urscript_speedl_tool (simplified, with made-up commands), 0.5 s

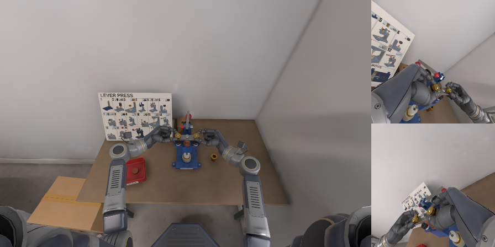R 56 515 376, -97 12 19, 19 0 98, 9, tips 15 31 123, 16 65 125, 7 44 63, -10 42 56, -22 41 51. L -46 515 378, 99 12 -7, -8 0 -100, 7, tips 14 -32 123, 15 -64 125, 7 -45 62, -10 -43 56, -22 -42 51. Base. Head 0 49. Camera 752, 0 75 66, 100 0 0

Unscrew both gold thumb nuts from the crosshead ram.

right: speedl(in_tool([0.001, 0.000, 0.001, 0.20, -0.01, -0.03]), a=5)
right: rq_move(255)
right: set_thumb([0.000, 0.000, 0.000])
right: set_index([0.000, 0.000, 0.000])
right: set_middle([0.000, 0.000, 0.000])
right: set_ring([0.000, 0.000, 0.000])
right: set_little([0.000, 0.000, 0.000])
left: speedl(in_tool([0.000, 0.000, -0.001, 0.20, 0.00, -0.03]), a=5)
left: rq_move(255)
left: set_thumb([-0.005, 0.023, 0.019])
left: set_index([-0.006, -0.023, 0.021])
left: set_middle([0.000, 0.000, 0.004])
left: set_ring([0.000, 0.000, 0.000])
left: set_little([0.000, 0.000, 0.000])
set_base([0.000, 0.000, 0.002])
set_head([0.00, 0.00])
